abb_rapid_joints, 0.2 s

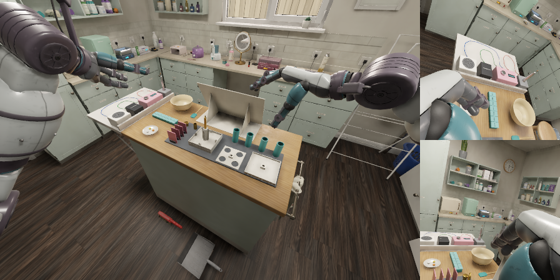R joints 66 76 -45 132 77 -39 39, 567 -174 401, 22 53 -82, 83 34 44, 119, tips 21 -14 152, 30 130 154, 6 130 154. L joints 56 48 -15 130 45 -102 130, 653 262 454, 63 -61 -48, -46 -79 40, 119, tips 21 14 152, 30 -130 154, 6 -130 154. Torso joints 553. Base. Head 0 43. Camera 132 0 648, 73 0 -68, 0 -100 0
T_ROB_R: MoveAbsJ [66.1,75.7,-44.6,132.1,76.5,-38.7,39.5], vmax, fine, tool0;
T_ROB_R: g_MoveTo 119.0;
T_ROB_R: Set_thumb [21.4,-13.5,151.9];
T_ROB_R: Set_index [29.9,129.7,153.6];
T_ROB_R: Set_middle [5.8,130.3,154.5];
T_ROB_L: MoveAbsJ [56.2,47.5,-15.2,130.1,44.8,-101.9,130.2], vmax, fine, tool0;
T_ROB_L: g_MoveTo 119.0;
T_ROB_L: Set_thumb [21.4,13.5,151.9];
T_ROB_L: Set_index [29.9,-129.6,153.6];
T_ROB_L: Set_middle [5.7,-130.1,154.5];
Set_torso [552.8];
Set_base [0.0,0.0,0.0];
Set_head [0.1,43.0];

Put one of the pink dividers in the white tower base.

T_ROB_R: MoveAbsJ [66.1,75.8,-44.5,132.1,76.7,-38.6,39.4], vmax, fine, tool0;
T_ROB_R: Set_thumb [21.3,-13.4,152.0];
T_ROB_R: Set_index [30.0,129.5,153.6];
T_ROB_R: Set_middle [5.7,130.2,154.5];
T_ROB_L: MoveAbsJ [56.3,47.5,-15.3,130.2,44.8,-102.0,130.3], vmax, fine, tool0;
Set_base [2.1,4.9,-0.5];
